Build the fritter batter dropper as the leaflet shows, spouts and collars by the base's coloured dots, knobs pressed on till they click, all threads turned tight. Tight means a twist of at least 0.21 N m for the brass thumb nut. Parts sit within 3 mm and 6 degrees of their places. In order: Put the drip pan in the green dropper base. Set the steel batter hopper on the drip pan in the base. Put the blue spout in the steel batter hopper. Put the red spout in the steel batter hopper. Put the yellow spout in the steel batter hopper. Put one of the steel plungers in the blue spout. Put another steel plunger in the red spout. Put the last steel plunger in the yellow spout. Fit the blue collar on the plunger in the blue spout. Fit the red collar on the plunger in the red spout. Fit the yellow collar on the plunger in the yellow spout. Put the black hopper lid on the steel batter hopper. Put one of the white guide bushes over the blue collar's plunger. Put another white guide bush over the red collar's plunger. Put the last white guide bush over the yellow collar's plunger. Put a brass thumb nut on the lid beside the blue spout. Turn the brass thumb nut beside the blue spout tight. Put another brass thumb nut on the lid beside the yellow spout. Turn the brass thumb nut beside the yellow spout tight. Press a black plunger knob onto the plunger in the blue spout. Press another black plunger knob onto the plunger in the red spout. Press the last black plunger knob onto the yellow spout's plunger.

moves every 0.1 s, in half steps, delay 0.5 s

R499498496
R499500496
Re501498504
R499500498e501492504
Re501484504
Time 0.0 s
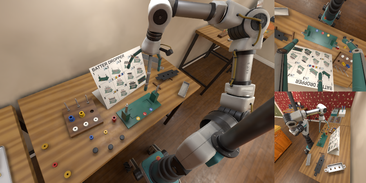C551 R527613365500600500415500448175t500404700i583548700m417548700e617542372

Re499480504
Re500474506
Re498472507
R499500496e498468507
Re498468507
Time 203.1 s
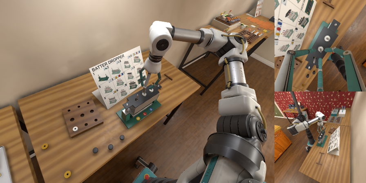C551 R532632360499600500564500423038t500475699i522512699m478513699e620566376

R372560437e368510485
R374564438e370518478
R374566438
R376566438
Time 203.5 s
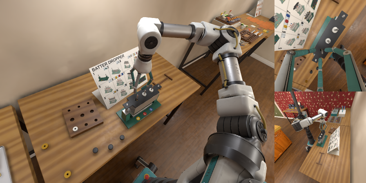C551 R518631353500600500564500423038t500475699i522512699m478513699e603560376

R376566438
R377568439
R379570441
R379572441
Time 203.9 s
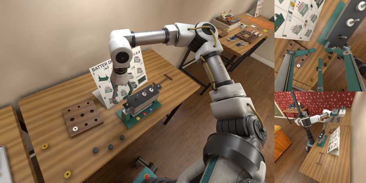C551 R494642342501600500564500423038t500475699i522512699m478513699e577561372

R381572440
R388568445
R405562453
R428548463
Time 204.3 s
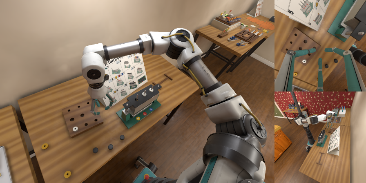C551 R471654331501600500564499423038t500475699i522512699m478513699e552567364

R455532477
R476516486
R490508492
R495502495
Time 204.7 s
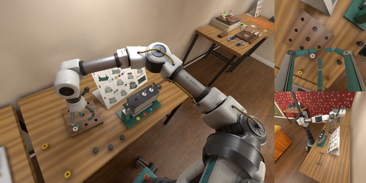C551 R449668321501600500564499423038t500475699i522512699m478513699e532578350

hold
hold
R501498498
hold
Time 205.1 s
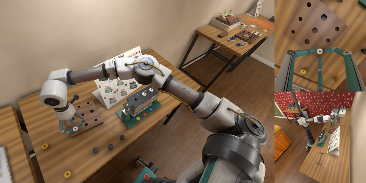C551 R439675316500600500564500423038t500475699i522512699m478513699e523585341

hold
R501516496
R502532493499502498500
R502542493
R501536496
R499522498
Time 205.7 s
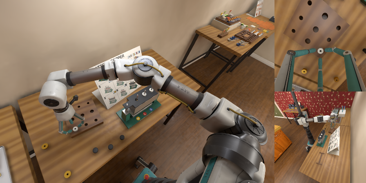C551 R438676316500600500564500423038t500475699i522512699m478513699e523585340

hold
hold
hold
hold
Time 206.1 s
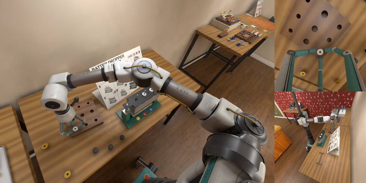C551 R438681315500600500563500423038t500475699i522512699m478513699e522588340

Rt500502500i498499500m502499500
Rt500508500i493496500m507496500
Rt500501500i498499500m501499500
Rt500505499i492496498m507496498
R501494498t500508498i489494497m511494497
R501474498t500509498
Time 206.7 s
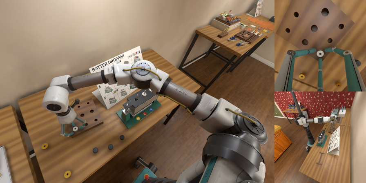C551 R438683315500600500563500423038t500475699i522513699m478513699e522590339

R503448497
R513432501
R529428509e528446528
R562424523e552440555
